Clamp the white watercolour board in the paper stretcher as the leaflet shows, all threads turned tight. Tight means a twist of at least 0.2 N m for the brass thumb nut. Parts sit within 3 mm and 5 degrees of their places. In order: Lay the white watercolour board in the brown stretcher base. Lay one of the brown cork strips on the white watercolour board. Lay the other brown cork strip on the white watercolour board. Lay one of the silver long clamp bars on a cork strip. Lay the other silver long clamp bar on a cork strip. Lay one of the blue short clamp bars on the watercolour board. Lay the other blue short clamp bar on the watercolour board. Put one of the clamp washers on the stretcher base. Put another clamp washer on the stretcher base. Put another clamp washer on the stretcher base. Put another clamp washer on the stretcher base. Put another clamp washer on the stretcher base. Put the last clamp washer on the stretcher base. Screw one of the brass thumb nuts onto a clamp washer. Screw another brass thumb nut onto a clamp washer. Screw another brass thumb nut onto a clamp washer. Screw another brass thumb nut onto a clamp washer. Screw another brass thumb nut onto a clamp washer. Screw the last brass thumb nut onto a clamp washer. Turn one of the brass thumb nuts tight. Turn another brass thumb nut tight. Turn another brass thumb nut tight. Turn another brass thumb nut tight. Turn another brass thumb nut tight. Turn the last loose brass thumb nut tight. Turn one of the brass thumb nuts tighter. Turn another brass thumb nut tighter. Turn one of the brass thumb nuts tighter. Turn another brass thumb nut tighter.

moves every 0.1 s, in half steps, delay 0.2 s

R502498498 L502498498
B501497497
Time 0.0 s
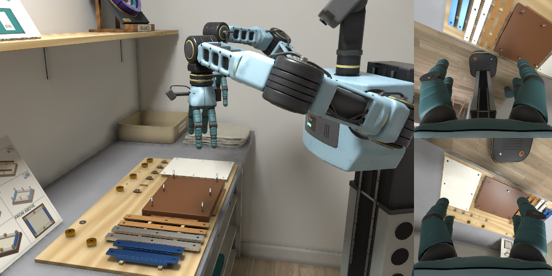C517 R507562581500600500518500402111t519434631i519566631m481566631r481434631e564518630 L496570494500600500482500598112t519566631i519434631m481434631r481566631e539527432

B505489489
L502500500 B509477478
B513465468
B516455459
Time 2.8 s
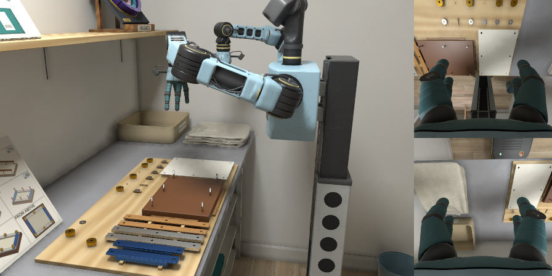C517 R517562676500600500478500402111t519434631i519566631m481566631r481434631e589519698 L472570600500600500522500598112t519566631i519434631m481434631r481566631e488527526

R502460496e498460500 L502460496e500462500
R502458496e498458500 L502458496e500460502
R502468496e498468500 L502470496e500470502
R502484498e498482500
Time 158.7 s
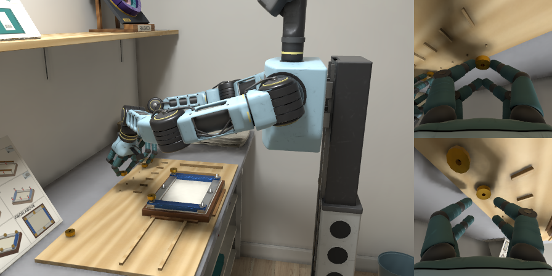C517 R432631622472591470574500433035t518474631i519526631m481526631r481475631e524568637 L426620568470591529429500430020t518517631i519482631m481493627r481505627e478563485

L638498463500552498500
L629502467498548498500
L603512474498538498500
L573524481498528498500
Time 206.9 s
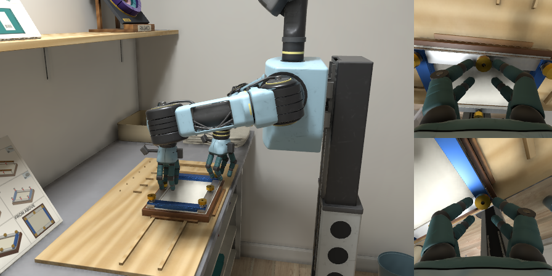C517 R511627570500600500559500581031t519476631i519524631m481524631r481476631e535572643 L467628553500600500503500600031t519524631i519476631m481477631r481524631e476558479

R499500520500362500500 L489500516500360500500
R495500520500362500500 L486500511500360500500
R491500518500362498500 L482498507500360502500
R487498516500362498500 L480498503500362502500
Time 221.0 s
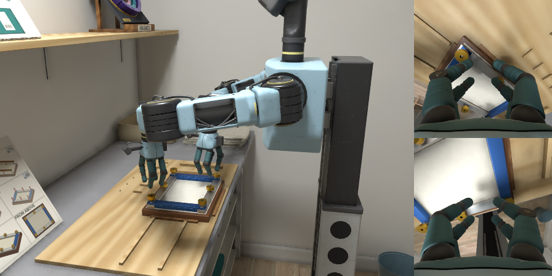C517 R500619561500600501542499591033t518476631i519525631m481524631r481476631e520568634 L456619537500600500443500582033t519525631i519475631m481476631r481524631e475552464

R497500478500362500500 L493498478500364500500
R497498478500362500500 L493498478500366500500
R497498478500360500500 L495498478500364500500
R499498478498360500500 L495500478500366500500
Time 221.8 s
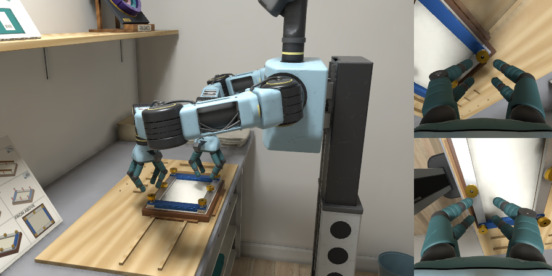C517 R499619553500600500405500530033t518476631i519525631m481524631r481476631e513560628 L453619529500600500422500437033t519525631i519475631m481476631r481524631e477554457

R497500482500374500500 L498508490500436500500
R499504484500388500500 L500514492500462500500
R500510488500416500500 L502512496500482500500
R500516490500442500500 L502506498
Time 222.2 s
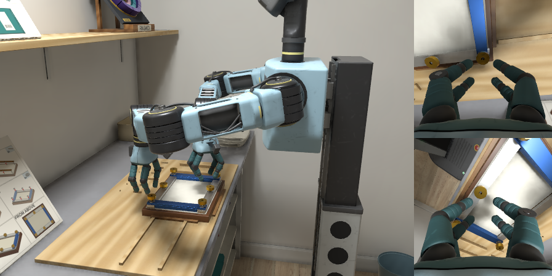C517 R498619549500600500413500450033t518476631i519525631m481524631r481476631e510557624 L452620527500600500470500405033t519525631i519475631m481476631r481524631e478555455

R500516494500470500500
R502514498
hold
hold
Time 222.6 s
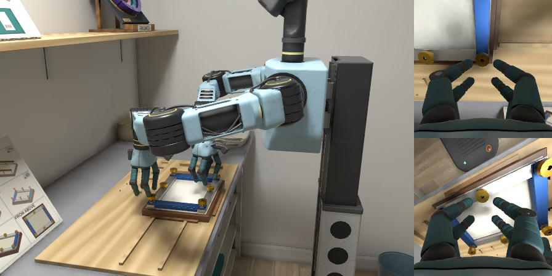C517 R498621547500600500441500419033t518476631i519525631m481524631r481476631e508556622 L452621526500600500478500402033t519525631i519475631m481476631r481524631e478556455

R502500500
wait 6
R502500502 L502500502
hold
hold
hold
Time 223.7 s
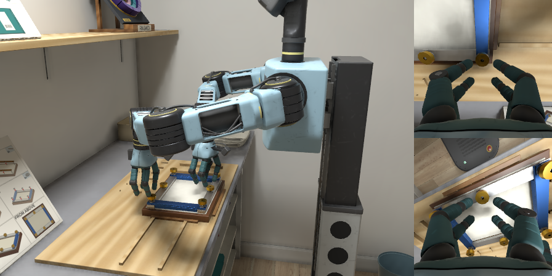C517 R498622547500600500441500419033t518476631i519525631m481524631r481476631e508557622 L452621526500600500478500402033t519525631i519475631m481476631r481524631e478556455

R504506500498490500500 L502504502500502500500
R504512500498482502500 L502510504498502500500
R502520500 L502518504
R502522500t500505500i500495499m500496500r500504500 L502520502t500495500i500505500m500504500r500495500e498502510
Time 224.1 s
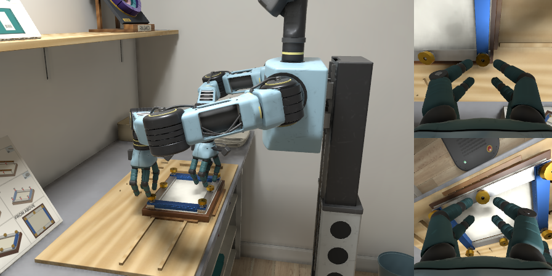C517 R498623547500600500444500417033t518476631i519525631m481524631r481476631e509557622 L452622526500600500477500403033t519525631i519475631m481476631r481524631e478556455

R502520500500498500500i500495499 L502518500
R502514500i500495500r500504500 L502514500500502500500i500505500r500495500
R502508500500502500500t500504500i500496500m500496500r500504500 L504508500500504500500t500501500i500504500m500504500r500496500
R502502500500506500500t500502499i500497499m500497499r500504499 L504504502500506500500t500497499i500504499m500503499r500496499
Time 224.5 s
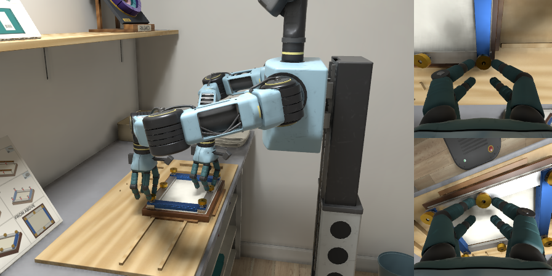C517 R498627547500600500448499414025t518480631i519521631m481521631r481479631e509558622 L452625527500600499477499403026t519521631i519479631m481479631r481520631e478556456

R504500502500508500500t500509497i500486495m500487495r500514495 L502500502500508500500t500491497i500513495m500512496r500487495
R504500502500516500500t500515494i500476490m500477490r500523490 L502500502500516500500t500488496i500517493m500516494r500484493
R510500506500554500500t500516493i500474488m500477489r500522489 L506498508502554500500t500488496m500513495
R514498511500600500500t500516493m500485493r500514493 L511498514502600500500t500488496i500517494m500508497r500492497
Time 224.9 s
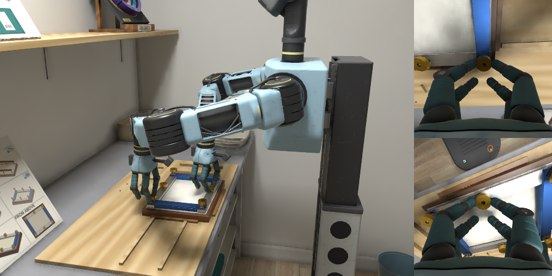C517 R498627548500600500445500416020t518483630i519519630m481513628r481488629e509559622 L452626527500600499473499404021t519520630i519482630m481486629r481512629e478557457

R520498513500632500500t501514495i500478491m500492497r500508497 L515498517500632500500t500489497i500516494m500503499r500497499
R524498509500644500500t501512496i500480492m500494498r500506498 L519498517500644502500i500517494m500504499r500496499
R526500505500646500500t500511497i500482494m500496499r500504499 L522498511500646500500t500488496i500518493m500505498r500495498
R526500499500648500500t500510497i500484494m500498499r500503499 L524498507500648500500
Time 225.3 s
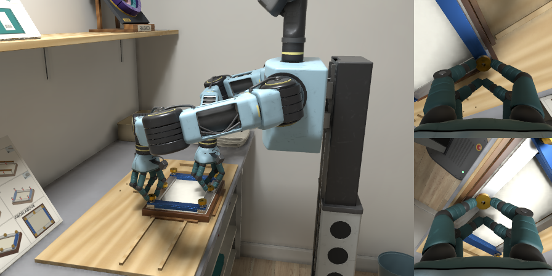C517 R500627549500600500408500460019t518483630i519518630m481506626r481494626e511561624 L453626529500600500424500435020t519519630i519482630m481493627r481506626e477556458

R524498495500648500500t500508498i500486496m500499500r500501500 L526498501500648500500e498486500
R522500491500648500500t500506498i500489496m500502501r500498500 L524498497500648500500t499490497i500516494m500503499r500497499e498482496
R519500487500646500500t500505498i500491497m500504501r500496501 L522498491500646500500i500515494m500502499r500498499
R517500483500646500500t500504499i500493498m500505502r500495502 L520498489500646500500t500491498i500514496m500501500r500499500
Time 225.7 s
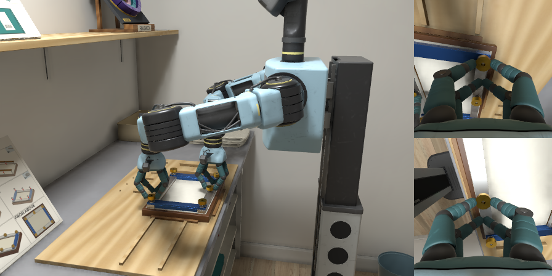C517 R504627549500600500412500547020t518483631i519519631m481507627r481493627e513567625 L457626530500600500402500519020t519519630i519482631m481493627r481505626e477555458

R511500480500648500500i500494498m500505502r500495502 L517498485500646500500t500492498i500513496r500499500
R507500478500648500500t500506499i500492498m500501501r500499501e513550472 L513498482500648500500t500493498i500512496m500499500r500501500
R501500478500648500500r500501500e515550471 L509500478500648500500t500494498i500511496m500498500r500502500
R497500480502648500500t500506498e513544470 L503500478500648500500t500496499i500509497m500497501r500504501
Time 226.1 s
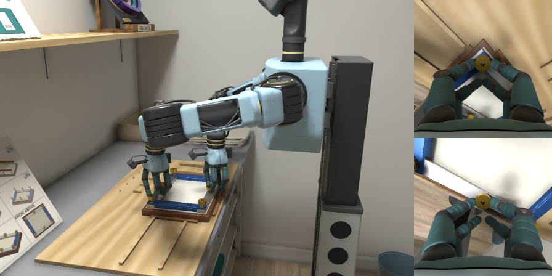C517 R506627546500600500481500598021t518482631i519519631m481512629r481488629e515574622 L460626528500600500452500588021t519518631i519481631m481492627r481506627e477553456

R491500482502648500500i500493498m500501500r500499500e503524474 L499500478500646500500m500496502r500504502
R489500484500646500500t500504499i500495499m500502501r500497501e495508480 L493500480500646500500m500498501r500502501
R484500487500646502500i500496499m500503501e495504486 L489500484500648500500t500495498i500511496
R482500491500646502500e496502490 L484500487500648500500i500510497
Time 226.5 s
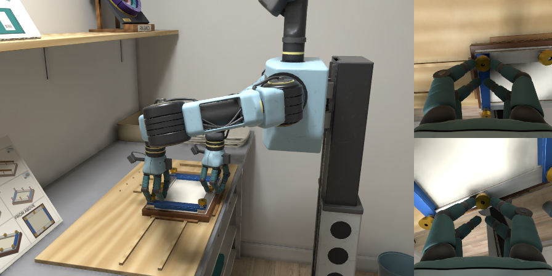C517 R505627542501600501565499576020t518482631i519518631m481511629r481489629e517582617 L461626524500600500539500592022t519519631i519481631m481489628r481510628e478551452

R480500497500648500500e500506492 L482498491500648500500
R480500503500648500500r500499500e500502498 L480498495500648500500t500494498i500512496m500502499r500498499
R480500507500648500500i500496499m500501500e504504502 L480498501500648500500t500492498i500514495m500504498r500496498
R482500511500648500500e504500506 L480500505500648500500m500505498r500495498
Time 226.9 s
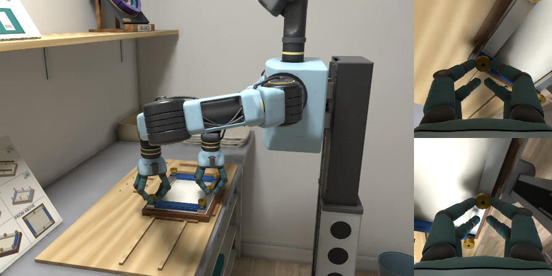C517 R502627540501600500600499497021t518481631i519519631m481514630r481487630e517583614 L458626521500600501596500527021t519519631i519481631m481489629r481510628e479549451

R485500515500646500500e510504510 L482500511500648502500t500491498i500515495
R489500520500638502500i500495498e516512511 L485498513500638502500i500514495
R495500514500598502500i500494498m500499500r500501500 L492498512500598502500t500492497i500513496m500501500r500499500
R500500508 Lt500493498i500511497m500499501r500501501
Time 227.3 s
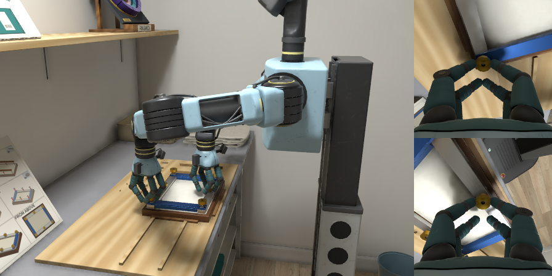C517 R498627542501600500561499421021t518482631i519519631m481514630r481486630e517583615 L454626522501600500582500442021t519519631i519482631m481492627r481506627e478548452

R502500504500516500500 Lt500494498i500509497m500497501r500503501
L502500502500502500500i500508497m500497501r500503501
Lt500495499i500508498m500497502r500503502
Ri500495499m500501500r500499500 Lm500498501r500502501
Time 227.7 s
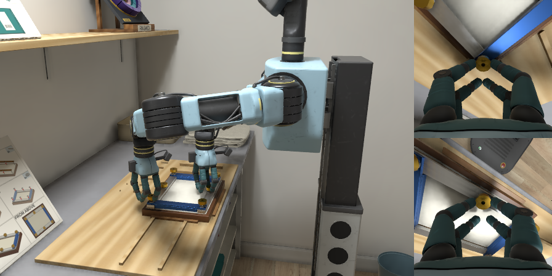C517 R497627543500600500532500405021t518482631i519519631m481514630r481487630e519585616 L453626523500600500559500419021t519519631i519481631m481490628r481508628e477548454

Rt500503499i500496499 Lt500496499i500507498m500499500r500501500
R502500500500496500500t500501500i500499500m500501500 L502498500500496500500t500498499i500502499m500501499r500499499
R502500500500494500500t500499500i500501500 L504498500500494500500t500501500i500499500m500500499r500500499
R504500498500492500500t500496500i500503500m500503500r500497500 L504500500500492500500t500503500i500497500m500498500r500503500
R504500498500484500500t500495500i500505500m500505500r500495500 L504500500500484500500t500504500i500495500m500495500r500505500
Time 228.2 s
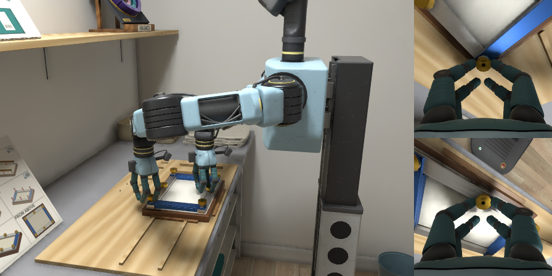C517 R497628544500600500533500405021t518482631i519520631m481514630r481486630e519585616 L453626523501600500559500420022t519520631i519481631m481489629r481510628e477548454

R506500492500448500500t500495500i500505500m500507501r500492501 L508500494498448500500
R510498488500406500500t500498500i500502500m500506501r500493501 L514498491498406500500t500501500i500498500m500494501r500507501
R515498485500374500500m500505501 L518498489500374500500m500493502r500508502
R519498487498364500500t501500500r500497501 L522498493500364502500m500493502r500508502
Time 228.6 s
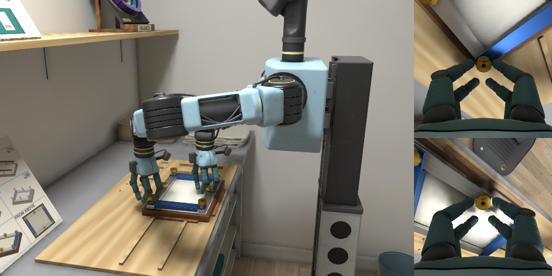C517 R498628543501600500544500410031t518477631i519524631m481518630r481482630e519584616 L453626523501600500569500427030t519523631i519477631m481485628r481513628e478548454

R522500491498362500500 L524498497500362500500r500506502e502502494
R524500497500362500500 L524500501500362500500m500497501
R524498501500360500500 L524500507500360500500m500498501
R524498505500360500500 L522500511500360500500r500502501
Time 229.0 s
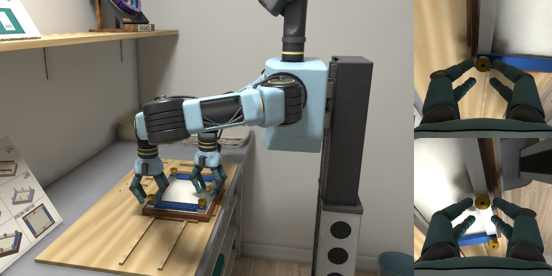C517 R500628541501600500595499467032t519476631i519525631m481523631r481477631e514578615 L456626521500600500600500497031t519523631i519476631m481478630r481521630e478549451

R522498509500360500500 L519498515500360500500
R520500513500362500500 L515498517500362500500r500501500
R515500517500362500500 L511498520500362500500e495508516
R513500519500362498500 L507500522500360500500e493504522
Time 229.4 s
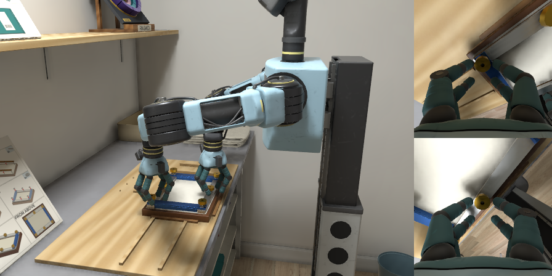C517 R504628541500600500587500550032t519476631i519524631m481523631r481477631e511572617 L460626522500600500568500573031t519523631i519476631m481477631r481523631e479550451

R509498520500362498500 L503500522500360500500
R505498522500362500500 L499498522500360500500
R499498522500362500500 L493498520500360500500
R495500522500360500500 L489498518500362500500
